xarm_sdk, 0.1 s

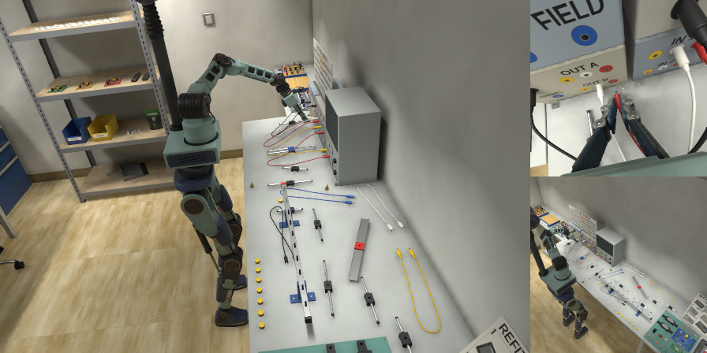R 545 495 64, 49 -1 -87, -1 -100 1, 11. Base. Camera 274 -1473 994, 0 84 -55, 99 -7 -10
arm.set_servo_cartesian([545.1, 495.0, 63.7, 179.6, -29.4, -0.5])
arm.set_gripper_position(66)
base.move(0.0, 0.0, 0.0)

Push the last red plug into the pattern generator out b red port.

arm.set_servo_cartesian([548.4, 494.7, 61.6, 179.8, -29.5, -0.5])
arm.set_gripper_position(0)
